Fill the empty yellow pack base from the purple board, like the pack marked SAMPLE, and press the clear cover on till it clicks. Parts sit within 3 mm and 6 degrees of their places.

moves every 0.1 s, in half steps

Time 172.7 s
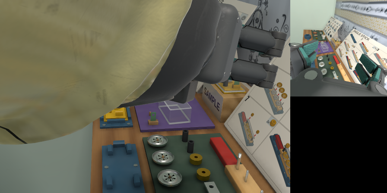C524 R519523336536530588591507460112e457468179

R499500502
R500504520497502501500
R500512547494508504500
R500520575489512508500
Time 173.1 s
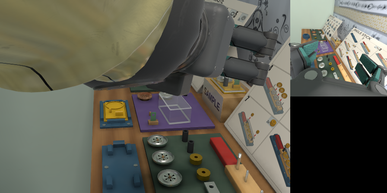C524 R520525343539533586590508457112e462463184

R500524595489516510493e589432612
R500528604488518512500e599452624
R500532604486518511491e600470626
R498530603486518511500e593482627
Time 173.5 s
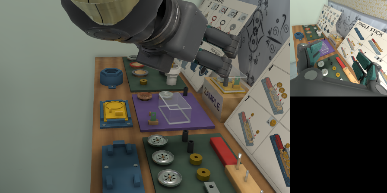C524 R520531365546545577583510445096e482451210

R498530603486516511500e579474638
R499530601487516509493e560458650
R500530599487518509500e545452658
R499530601489518510492e533456661
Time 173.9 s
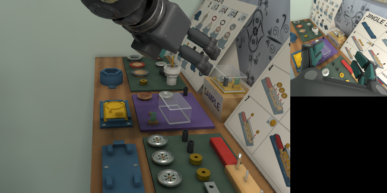C524 R520538387551556566574511434086e496443243

R499530601488516512500e519460661
R498532603486516511492
R498534603486518511500
R498536603486518511493
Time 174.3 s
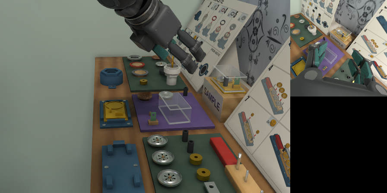C524 R520545410553567553564510424071e499436278

R499538601486518511500
R500538599486518511491
R500540599487516509500e481512639
R498542598489516510500e484524629
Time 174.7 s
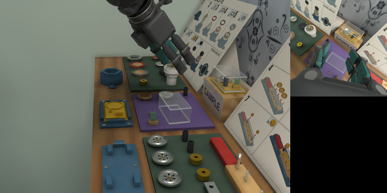C524 R520554432553576538553506415058e496437310

R499546597488516512500
R499552592488516512500
R500560584487516509500
R500558566489514508500e503568583
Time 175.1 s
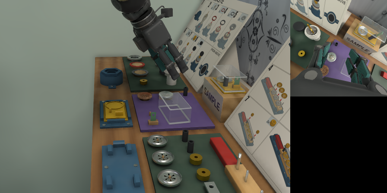C524 R519566451550583524541501409058e494448336

R498550541493510506500e521572545
R501534516496506503500e526558515
R501514503e515528501
R500500500500502500500
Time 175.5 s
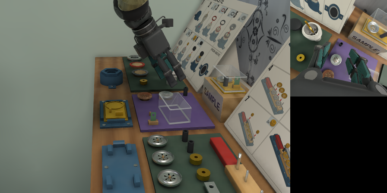C524 R519572455548585519537500407058e498460342

hold
hold
hold
hold
hold
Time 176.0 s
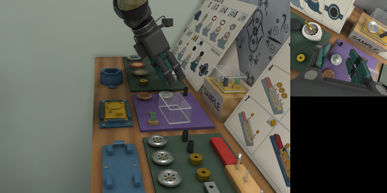C524 R519572455549585519537500407058e498460342

hold
R502522496503500499494e519528493
R501542494e535554487
R503544495e533556491
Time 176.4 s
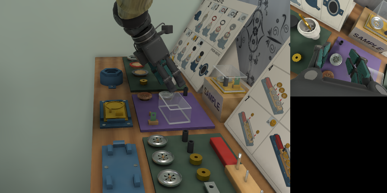C524 R520578454549585520537501407058e502465340

R501532498e522542495
R497516501e510520498
Re502506501
hold
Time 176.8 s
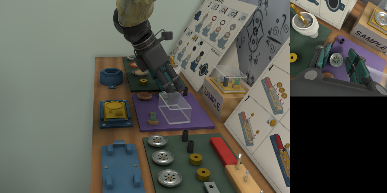C524 R520581454549585520537501407052e504471340

R498500499500500500484
hold
R500500500
hold
R500500500500500500493
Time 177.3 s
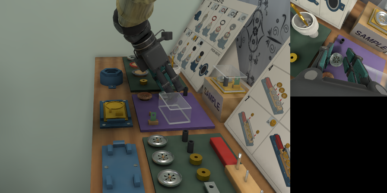C524 R520581454549585520537501407040e504471340

R500500500500500500504
hold
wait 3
R490484493500504500500
R475468486500508500500
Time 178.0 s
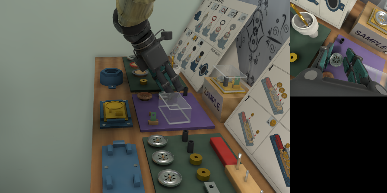C524 R519580453549585519536501407040e504470339

R453464473500510500500
R435470461500514500500
R423478453500516500500
R418486453498516499500
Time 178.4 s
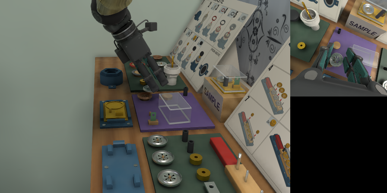C524 R506573446551585516527502404040e501461337

R420494454497516501500
R426502456499516502500
R443510467499512502500
R462516478497508501500
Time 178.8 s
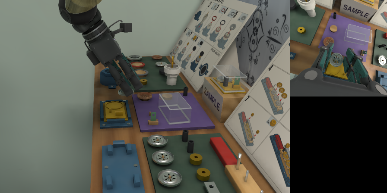C524 R490573437552585510517502401040e498457339

R483514490
R495506497500502500500
hold
hold
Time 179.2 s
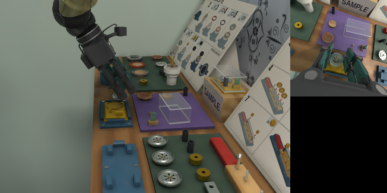C524 R488575436552585508514501401040e498457340

hold
hold
hold
R486512498
R475524497e507528514
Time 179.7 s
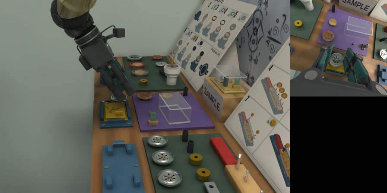C524 R486577435552585509515501401040e497458341

R478526499e519542507
R489518499e519538502
R496512498e510522502
R498508499e503510504
